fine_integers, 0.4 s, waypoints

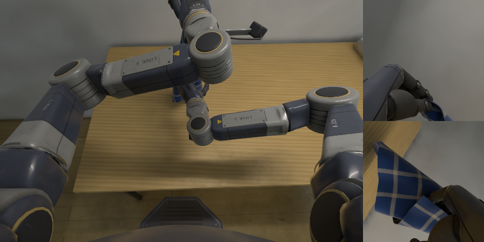R 547 -64 988, 83 -52 -20, 53 85 0, 44, tips 15 17 124, 21 76 125, 4 76 125, -12 77 122, -28 79 109. L 573 -21 1233, 78 13 -61, -59 -17 -79, 0, tips 15 -44 125, 22 -54 127, 4 -48 125, -12 -47 122, -28 -49 109. Base. Head 0 60. Camera 101 -1 1477, 49 0 -87, 0 -100 0
54671,-6406,98839,4992,17238,-4056,4402,1493,1727,12407,2087,7616,12521,408,7643,12519,-1223,7700,12175,-2777,7890,10938,57303,-2116,123318,-18462,14579,-7777,0,1491,-4421,12521,2218,-5401,12665,428,-4768,12547,-1238,-4676,12193,-2761,-4874,10920,0,0,0,2,10503

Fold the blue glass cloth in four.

54671,-6411,98840,4992,17238,-4057,4433,1513,1722,12383,2083,7623,12518,407,7570,12518,-1221,7717,12176,-2766,7837,10933,57303,-2091,123325,-18457,14569,-7776,0,2067,-8701,10127,1863,-2896,11445,511,-3626,11896,-1237,-4748,12191,-2754,-4948,10913,1,7,0,-14,10505
